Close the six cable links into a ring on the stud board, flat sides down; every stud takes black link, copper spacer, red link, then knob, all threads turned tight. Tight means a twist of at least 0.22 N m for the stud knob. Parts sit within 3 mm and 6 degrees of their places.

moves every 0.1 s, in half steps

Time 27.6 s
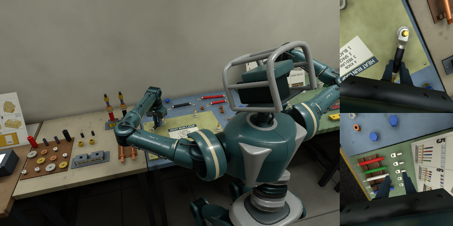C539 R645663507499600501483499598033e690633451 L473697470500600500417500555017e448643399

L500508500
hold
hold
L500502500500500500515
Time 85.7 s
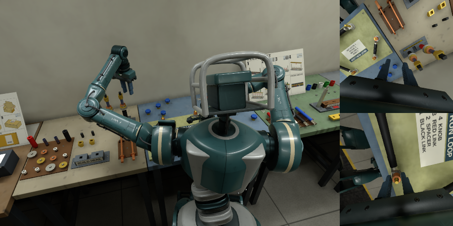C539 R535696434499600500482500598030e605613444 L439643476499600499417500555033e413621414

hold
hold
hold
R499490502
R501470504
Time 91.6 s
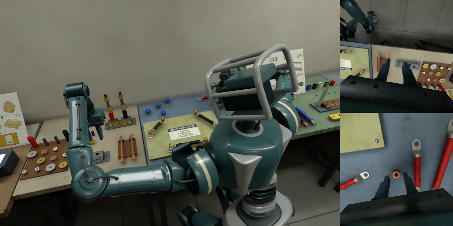C539 R573700515499600500471499596036e639629480 L419643393500600499400500491033e438621329

hold
hold
R500500500
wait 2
R500502500
R500506500
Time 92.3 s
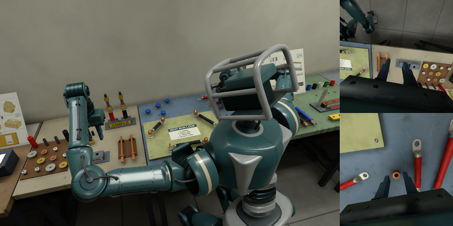C539 R573701515499600501471499596036e639629480 L419643393500600499400500491033e438621329

R500510500
R498510499
R498510499
R500510500
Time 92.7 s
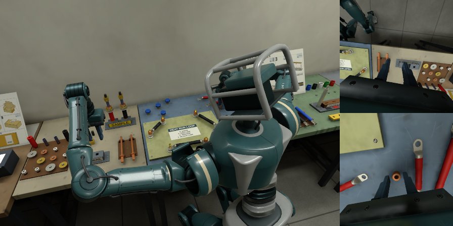C539 R573703515499600501471499596036e638630480 L419643393500600499400500491033e438621329

R502510501
R500510500
R500508500
hold
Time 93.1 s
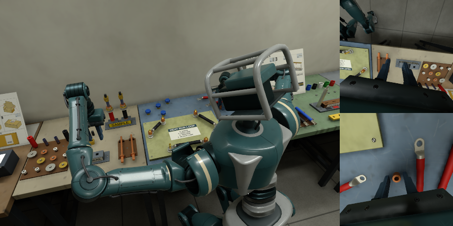C539 R573705515499600501471499596036e638631481 L419643393500600499400500491033e438621329

hold
hold
R500500500500500500475
hold
hold
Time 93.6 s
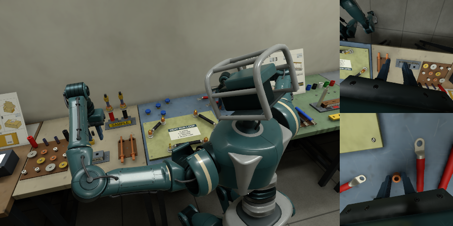C539 R573705515499600501471499596025e638631481 L419643393500600499400500491033e438621329

hold
hold
hold
R501488498
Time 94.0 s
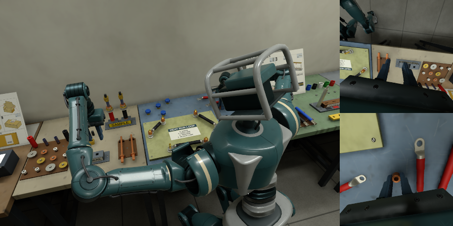C539 R573705515499600501471499596021e638631481 L419643393500600499400500491033e438621329

R502468494
R495448482
R482438463
R458444444
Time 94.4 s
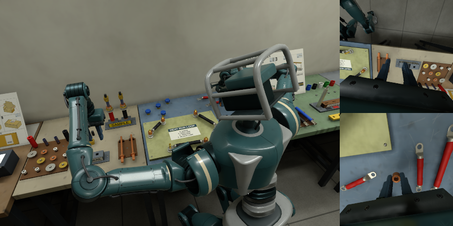C539 R570694509499600501471499596021e640628479 L419643393500600499400500491033e438621329

R433464424498502499500e460466509
R418482413
R412486411500504500500
R411488408500504500500
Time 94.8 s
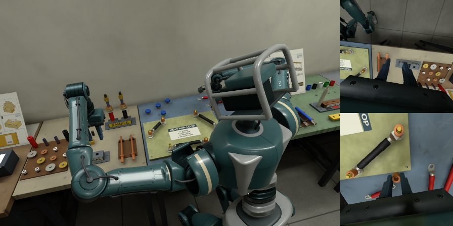C539 R553690491500600501473499596021e629621482 L419643393500600499400500491033e438621329

R411488408500504500500e414468509
R412488411499504502500e409466504
R412488411499506502500e404470498
R413488409e398474492
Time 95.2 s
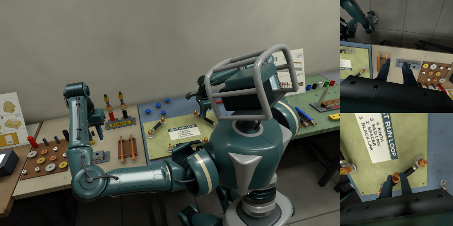C539 R534687471499600500476500597021e610615483 L419643393500600499400500491033e438621329

R410488410498504499500e393480487
R410486410498504499500e394480478
R412488411499506502500e393482468
R412486411
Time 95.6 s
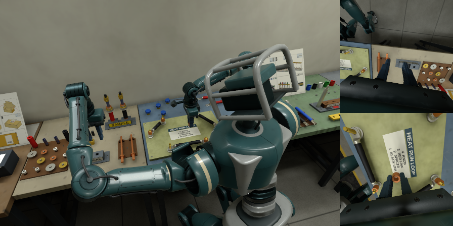C539 R515685452500600500480500598021e586610478 L419643393500600499400500491033e438621329

R410486410499504502500
R412488411500504500500
R414488411
R425492423499502502500
